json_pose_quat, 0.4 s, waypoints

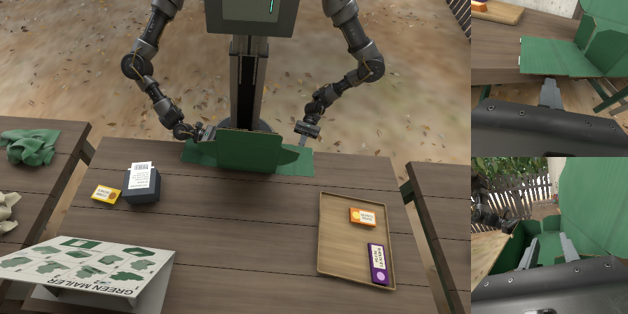R 518 -36 883, 18 98 -6, 98 -17 12, 41. L 436 273 780, 89 -31 -33, -33 -95 0, 0. Base. Camera 1091 24 1690, -54 -4 -84, -9 100 1
{"right": {"position": [0.518, -0.036, 0.883], "rotation": [0.406, -0.530, -0.501, -0.551], "gripper": 0.041}, "left": {"position": [0.436, 0.273, 0.780], "rotation": [0.097, 0.805, -0.134, 0.569], "gripper": 0.000}, "base": [0.000, 0.000, 0.000]}

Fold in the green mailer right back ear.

{"right": {"position": [0.519, -0.036, 0.870], "rotation": [0.410, -0.535, -0.500, -0.543]}, "left": {"position": [0.445, 0.270, 0.779], "rotation": [0.096, 0.808, -0.135, 0.566]}}
